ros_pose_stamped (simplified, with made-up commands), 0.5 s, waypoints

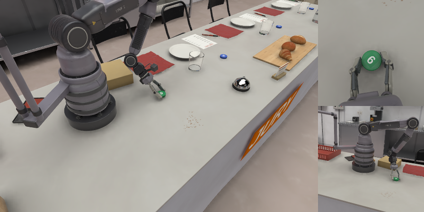R 263 175 19, 69 -8 -72, -11 -99 1, 42. Camera 380 -555 590, -13 74 -66, 98 18 1
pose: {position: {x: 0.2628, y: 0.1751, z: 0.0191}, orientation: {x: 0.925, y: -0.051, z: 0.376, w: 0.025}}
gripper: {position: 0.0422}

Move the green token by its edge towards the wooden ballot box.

pose: {position: {x: 0.3028, y: 0.1348, z: 0.0614}, orientation: {x: 0.915, y: -0.140, z: 0.373, w: 0.065}}
gripper: {position: 0.0325}
